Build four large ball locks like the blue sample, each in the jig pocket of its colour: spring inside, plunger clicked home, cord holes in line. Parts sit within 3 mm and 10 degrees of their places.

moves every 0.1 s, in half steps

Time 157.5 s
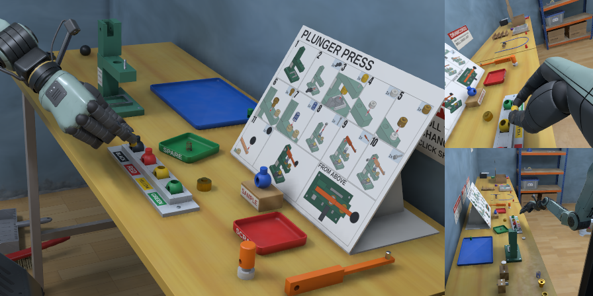C523 R463626554576562518522500403001t519541648i522569650m508554576r487551567e356589639

R539520506
R546526510
R546530512
R538530509
R523532505
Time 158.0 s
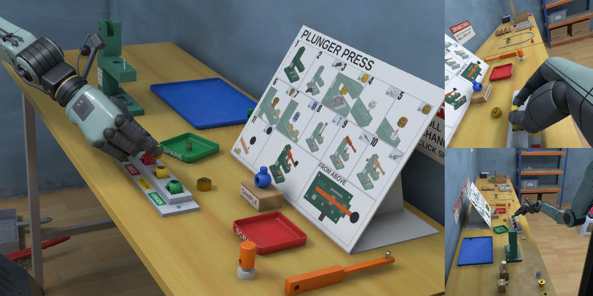C523 R475634556577562518522500403001t519541648i522569650m508554576r487551567e362586635

R512526502
R502518502
R496508499
hold
R500500500497500510500
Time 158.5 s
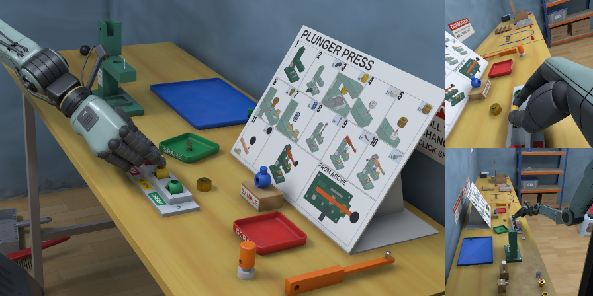C523 R476638556577562518522500403001t519541648i522569650m508554576r487551567e364586634

R505500503495500521500
R508498503494500527500
R508500501494500525500
R506506499496500517500
R502512502
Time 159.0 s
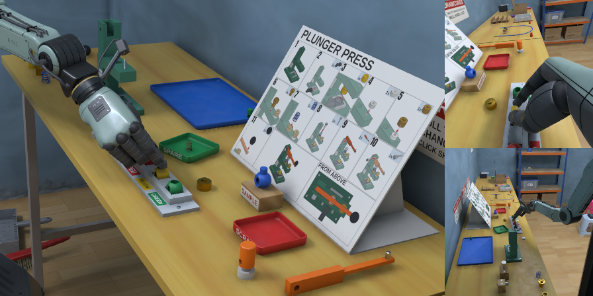C523 R477639556563576515522500402001t519541648i522569650m508554576r487551567e368584634

R500510500
R498510500
hold
hold
Rt501507498i501494498
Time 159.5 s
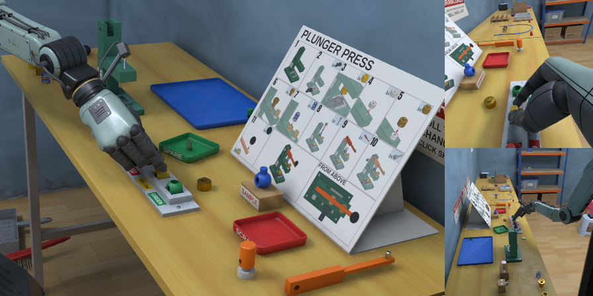C523 R477640556563576514522500403001t520541648i522569650m508554576r487551567e368584633

Rt500502499i500498499
Rt499500500i500501500
Rt500499500
Rt500499500i500501500
Rt500499500i500501500
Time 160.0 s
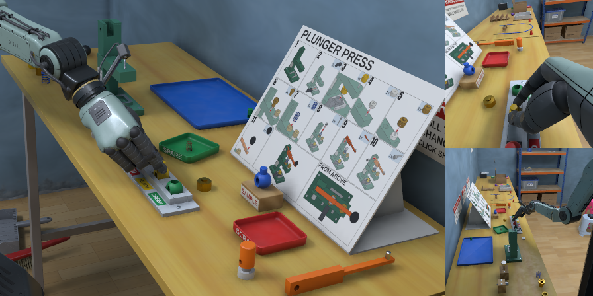C523 R477641556563577515522500403003t520540648i522570650m508554576r487551567e368584633

Rt500497500i500503500
Rt500494500i499507500m500499503r500499504
Ri499508500m500500505r500498506
Rt500498500i499504500m500497507r500499506
Rt500501500m499499508r500499507
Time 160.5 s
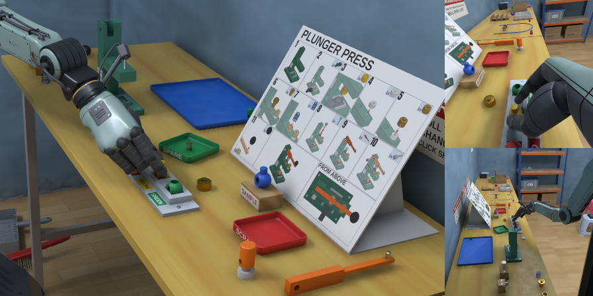C523 R477641556562577515522500403012t520534648i521578650m508552581r487550572e368584634

Ri500499500m499501505r500499506
R500498500m500502504r500499505
R500492500i500499500m500500503
R500482500m500500503
R499474506
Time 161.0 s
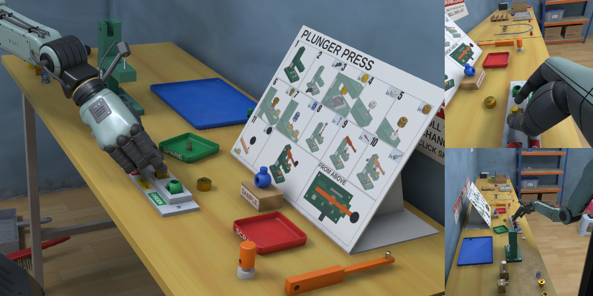C523 R477639556563577514522500403010t520535648i521577650m508552588r487548579e368584634

R498472512
R495482521
R494496527
R495510521
R499518508
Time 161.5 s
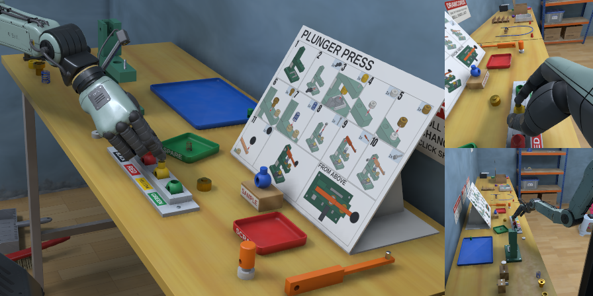C523 R476636561563577514522500402010t520535648i521577650m508553589r487548579e365586638

R500524502
R498532502
R499536504
R499540506i498503501
hold
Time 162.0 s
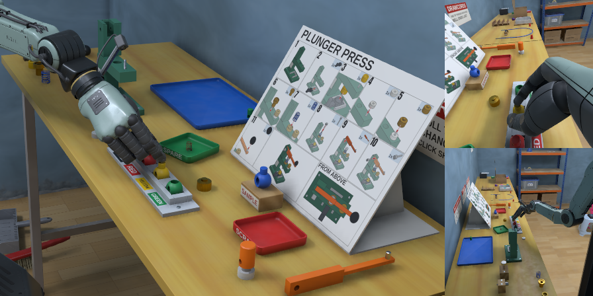C523 R476637560564575513522498402008t520535648i522573649m508553589r487548579e365586637

Ri497506502
Ri497507502
Ri496508502
Ri496509502
R499530510i496510502
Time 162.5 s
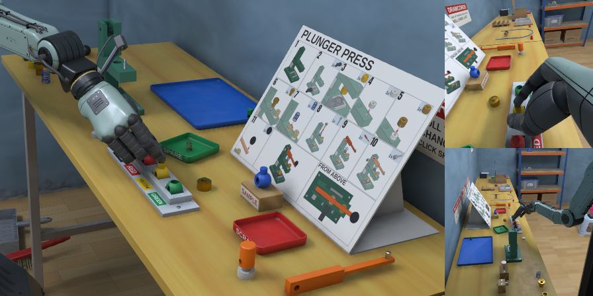C523 R476637560565575512522497402008t520535648i522572649m508553589r487548579e365586637

R499516510i496511502
R499494508505498505500i496511502
R501468506504496501500
R508436511505488491500
R513418520506478483500i500495499
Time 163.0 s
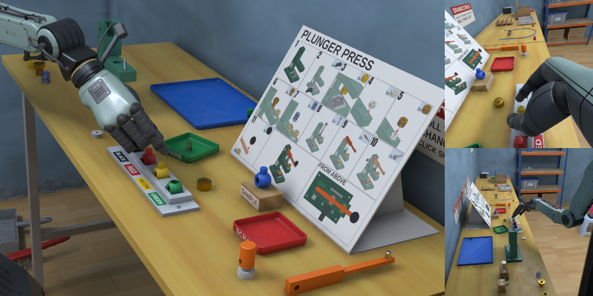C523 R477630563565574517526500403014t520535648i519584651m508553589r487548579e363587638

R524422537508472483500i501493499
R536430551508470485500
R546442564506468489500
R551456573505466491500
R552468581503464495500
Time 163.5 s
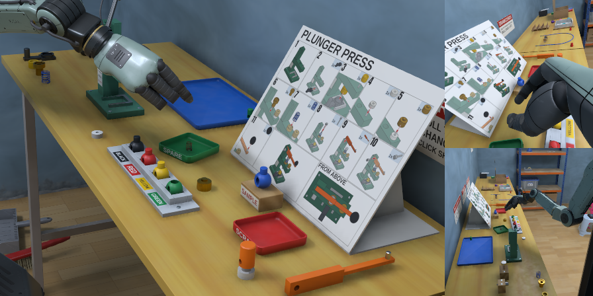C523 R486612579565565539552500414011t520535648i521577650m508553589r487548579e366586636

R552476583502464498500
R557486585502464498500
R559494586500464500500
R559498584500464500500
R559500584502464500500
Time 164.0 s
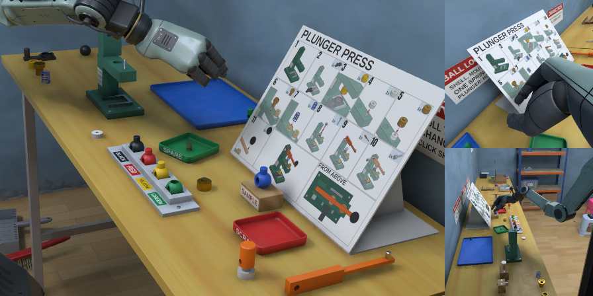C523 R501608603549564559577500437011t520535648i521577650m508553589r487548579e377581634

R559502586502466500500
R557502585502468498500
R551504575502472498500
R541504563502476500500
R529502544500484500500
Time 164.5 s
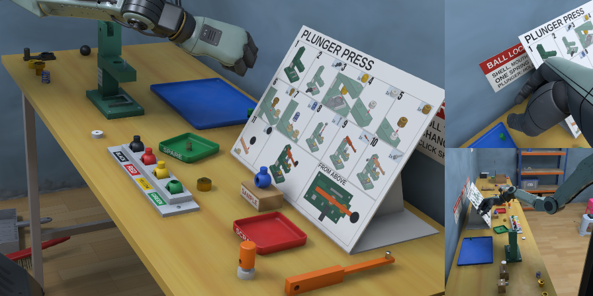C523 R514609624530563572592500461011t520535648i521577650m508553589r487548579e392572632

R516502528500492500500
hold
R501500504
R500500500
hold
hold
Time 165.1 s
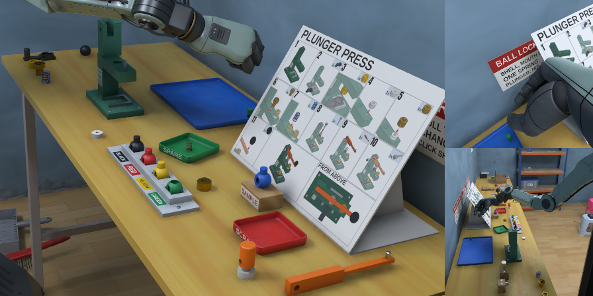C523 R517609628528563573593500464011t520535648i521577650m508553589r487548579e395570633

R500510500e502508500
R500524500e502524500
R500540500e502536500
R500550500e502540500
R500550500e502540500
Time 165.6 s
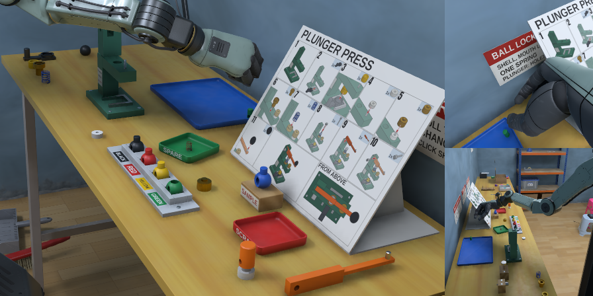C523 R517617628528563573594500465011t520535648i521577650m508553589r487548579e395576633

R500542500e502540500
R500536500e500540500
R498536500e500540500
R498534500e500540500
R500522500e500536500
